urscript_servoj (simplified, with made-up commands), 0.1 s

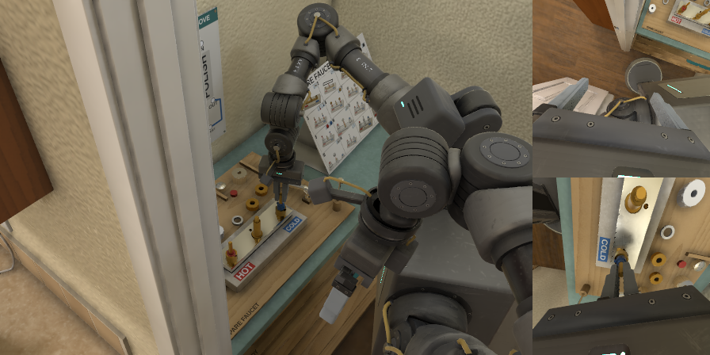R joints 112 44 -125 134 -65 -2 86, 391 -301 127, 0 0 -100, 100 -4 0, 9. L joints 15 144 67 130 -70 78 160, 196 244 554, 21 2 -98, -36 -93 -10, 110. Torso joints 753. Base. Camera 217 658 1129, 16 -70 -69, -98 -21 0
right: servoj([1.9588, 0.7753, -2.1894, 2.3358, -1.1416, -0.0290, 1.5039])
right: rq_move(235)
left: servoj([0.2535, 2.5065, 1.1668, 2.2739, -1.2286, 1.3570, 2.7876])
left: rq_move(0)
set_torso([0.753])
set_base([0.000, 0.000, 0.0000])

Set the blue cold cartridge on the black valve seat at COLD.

right: servoj([1.9498, 0.7749, -2.1910, 2.3320, -1.1390, -0.0374, 1.5004])
right: rq_move(255)
set_base([0.000, 0.000, 0.0003])
